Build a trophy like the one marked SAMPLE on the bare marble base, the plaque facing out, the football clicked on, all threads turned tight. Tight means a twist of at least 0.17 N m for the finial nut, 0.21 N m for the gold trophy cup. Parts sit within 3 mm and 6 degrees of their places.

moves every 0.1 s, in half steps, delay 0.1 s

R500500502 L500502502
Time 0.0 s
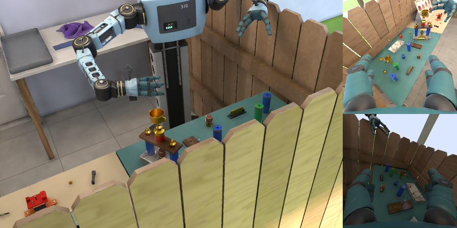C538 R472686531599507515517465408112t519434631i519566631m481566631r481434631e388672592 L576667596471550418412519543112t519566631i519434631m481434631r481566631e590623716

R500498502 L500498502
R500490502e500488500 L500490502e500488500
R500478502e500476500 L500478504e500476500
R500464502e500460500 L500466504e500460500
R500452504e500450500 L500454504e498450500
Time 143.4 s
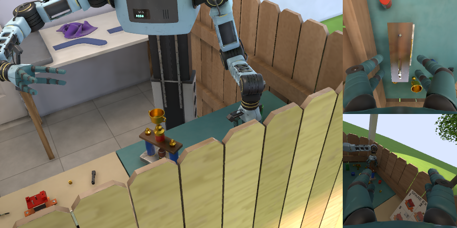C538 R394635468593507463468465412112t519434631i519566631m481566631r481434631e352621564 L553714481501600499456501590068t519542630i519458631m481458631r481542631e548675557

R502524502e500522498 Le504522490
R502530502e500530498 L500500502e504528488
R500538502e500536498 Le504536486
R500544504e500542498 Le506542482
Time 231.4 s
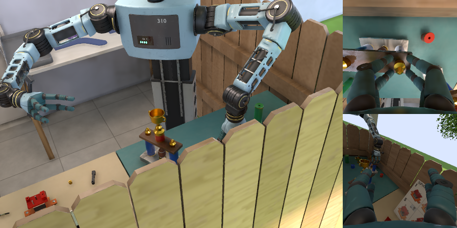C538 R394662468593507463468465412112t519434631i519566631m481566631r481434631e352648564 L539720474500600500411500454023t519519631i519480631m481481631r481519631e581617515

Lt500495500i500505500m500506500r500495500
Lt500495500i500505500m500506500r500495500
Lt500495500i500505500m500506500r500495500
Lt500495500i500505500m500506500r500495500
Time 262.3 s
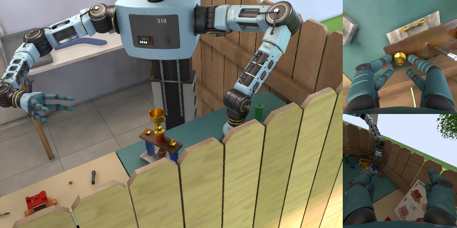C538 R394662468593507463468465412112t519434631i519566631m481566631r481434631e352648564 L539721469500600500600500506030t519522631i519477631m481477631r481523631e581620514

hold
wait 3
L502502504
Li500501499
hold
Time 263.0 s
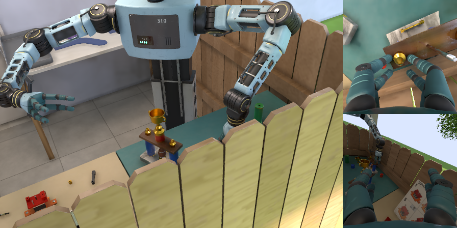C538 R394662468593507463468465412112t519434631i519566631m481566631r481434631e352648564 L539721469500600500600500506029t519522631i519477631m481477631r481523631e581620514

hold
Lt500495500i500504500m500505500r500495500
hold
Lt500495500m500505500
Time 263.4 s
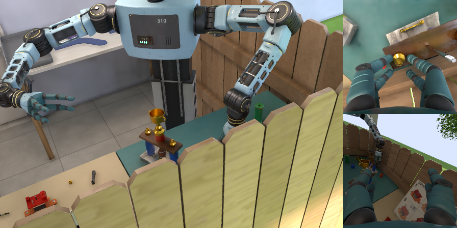C538 R394662468593507463468465412112t519434631i519566631m481566631r481434631e352648564 L540721470500600500600500506025t519520631i519479631m481479631r481521631e581620514

Lt500495500i500499500m500505500r500495500
Lt500499500i500498500m500505500r500495500
L500502502m500505500r500495500
Lm500505500r500495500
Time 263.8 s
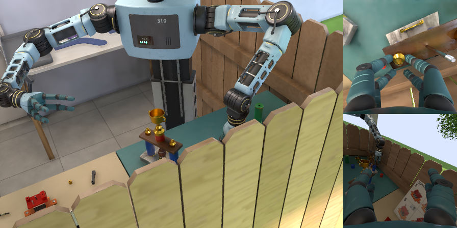C538 R394662468593507463468465412112t519434631i519566631m481566631r481434631e352648564 L540721470500600500600500506023t519517631i519478631m481485631r481515631e581620514

Lt500499500m500502500r500498500
Lt500486495i500519494m500518492r500483492
Lt500474487i500536481m500533478r500468479
Lt500467479i500545469m500539466r500461467
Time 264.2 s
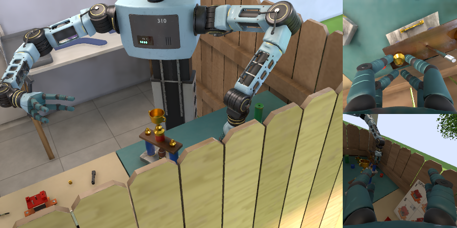C538 R394662468593507463468465412112t519434631i519566631m481566631r481434631e352648564 L540721470500600500600500506019t519516631i519481630m481494629r481506628e581620514

Lt500469480m500534470r500466471
Lt499469481i500544469m500534471r500466471
hold
L498500502500498500500
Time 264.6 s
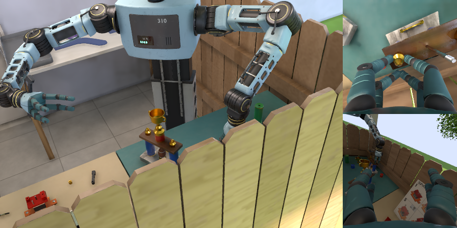C538 R394662468593507463468465412112t519434631i519566631m481566631r481434631e352648564 L540721470500600500600500506017t518514630i519481630m481496628r481505627e581620514

hold
L498500502500502500500
L496500502500516500500
L492500502500532500500
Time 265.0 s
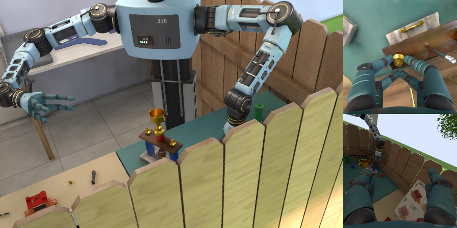C538 R394662468593507463468465412112t519434631i519566631m481566631r481434631e352648564 L540721470500600500600500505017t518514630i519481630m481496628r481505627e581620514

L490500502500544500500
L490500502500550500500
L490500504500552500500
L490500504500550500500
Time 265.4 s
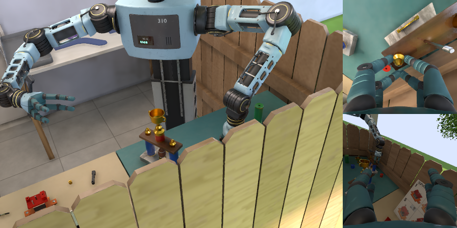C538 R394662468593507463468465412112t519434631i519566631m481566631r481434631e352648564 L539721470500600500598500482017t518514630i519481630m481496628r481505627e581620514

L492500504500536500500
hold
Lt501470482i499545468
L496500504500504500500
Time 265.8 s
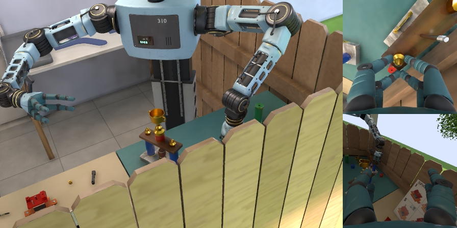C538 R394662468593507463468465412112t519434631i519566631m481566631r481434631e352648564 L538721470500600500593500464017t518514630i519481630m481496628r481505627e581620513

hold
L498500504
hold
L498500504500508500500
L496500504498524500500
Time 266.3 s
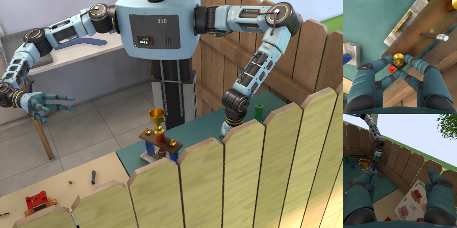C538 R394662468593507463468465412112t519434631i519566631m481566631r481434631e352648564 L538721470500600500593501463017t519514630i519481630m481496628r481505627e581620513

L494500506500540500500
L494500506500548498500
L494500508500552498500
L494500508500552500500e494492496
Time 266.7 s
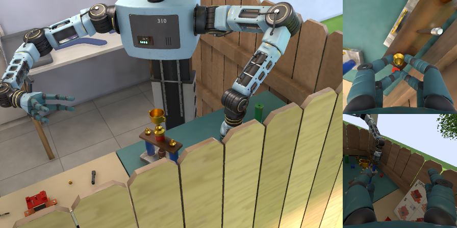C538 R394662468593507463468465412112t519434631i519566631m481566631r481434631e352648564 L537721470500600500585500447017t520514630i519481630m481496628r481505627e580620513

L496500508500544500500e492486496
L498500508500528500500e492488496
Le492490496
hold
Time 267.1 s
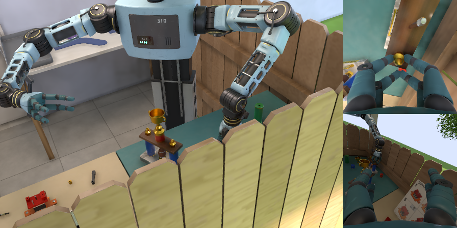C538 R394662468593507463468465412112t519434631i519566631m481566631r481434631e352648564 L536721471500600500569500428017t520514630i519481630m481496628r481505627e580619513

hold
hold
L500500506500514500500
L500500506500526500500
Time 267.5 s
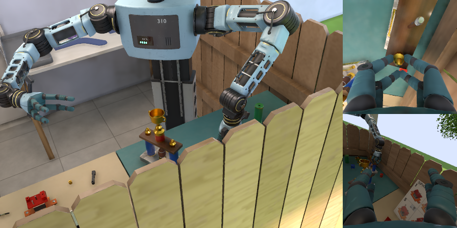C538 R394662468593507463468465412112t519434631i519566631m481566631r481434631e352648564 L536721471500600500568500427017t520514630i519481630m481496628r481505627e579618512

L498500508500536500500
L498500508500538498500
L498500510500540498500
L500500510500538500500
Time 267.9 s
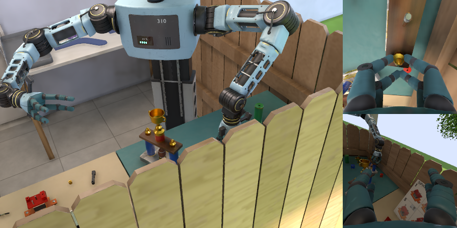C538 R393662468593507463468465412112t519434631i519566631m481566631r481434631e352648564 L535721471500600500553500415017t520514630i519481630m481496628r481505627e579618512

L500500508500528500500
hold
hold
hold
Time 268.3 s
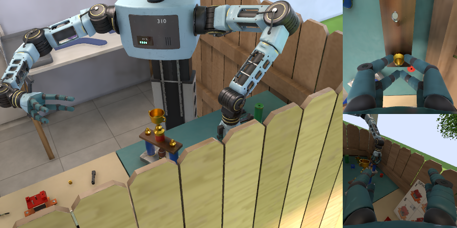C538 R393662468593507463468465412112t519434631i519566631m481566631r481434631e352648564 L535721472500600500541500409017t520514630i519481630m481496628r481505627e579618513

hold
L502500506500512500500
L502500506500522500500
L502500506500522500500
Lt498470483i500545467
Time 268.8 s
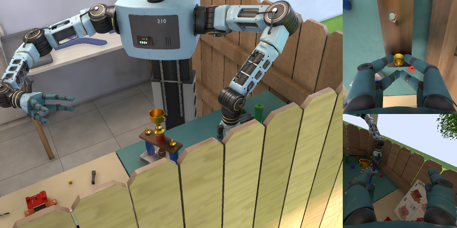C538 R393662468593507463468465412112t519434631i519566631m481566631r481434631e352648564 L535721472500600500536501407017t520514630i519481630m481496628r481505627e580619513

hold
hold
hold
Lt499476488i501537478m500528480r500472480
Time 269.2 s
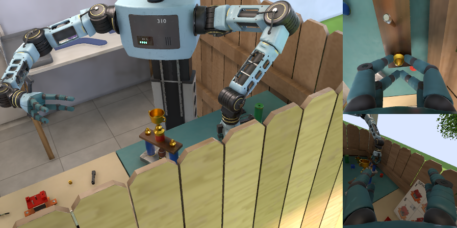C538 R393662468593507463468465412112t519434631i519566631m481566631r481434631e352648564 L535721472499600500531501405017t519514630i519481630m481496628r481505627e580619513

Lt500492497i500514495m500510495r500490495
Lt500501500i500499500m500499500r500501500
Lt500503500i500497500m500497500r500503500
Lt500504500i500495500m500496500r500505500
Lt499507500i500493500m500488501r500512501
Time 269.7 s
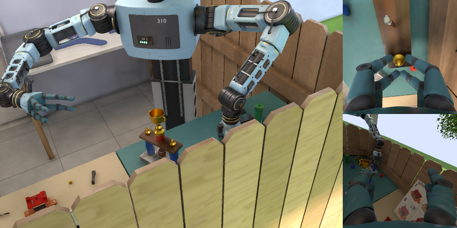C538 R394662468593507463468465412112t519434631i519566631m481566631r481434631e352648564 L535721473500600500531501405023t519518631i519478631m481493628r481508628e580619513

Lt499505500i500495500m500487502r500512502
Li500500501m500489502r500510502
Li500503501m500493502r500506502
Li500503500m500496501r500504501
